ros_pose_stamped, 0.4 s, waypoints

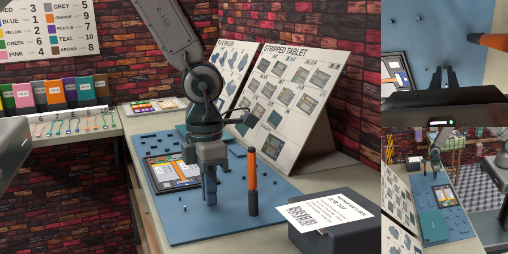R 545 -101 27, 0 0 -100, 6 -100 0, 13. Base. Camera 406 -747 359, 17 95 -28, 98 -19 -8
pose: {position: {x: 0.5449, y: -0.1009, z: 0.0269}, orientation: {x: -1.000, y: -0.029, z: 0.001, w: 0.000}}
gripper: {position: 0.0126}
base: {forward: 0.0000, left: 0.0000, turn_left: 0.000}

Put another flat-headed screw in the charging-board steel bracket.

pose: {position: {x: 0.5452, y: -0.1009, z: 0.0266}, orientation: {x: -1.000, y: -0.029, z: 0.000, w: 0.001}}
gripper: {position: 0.0066}
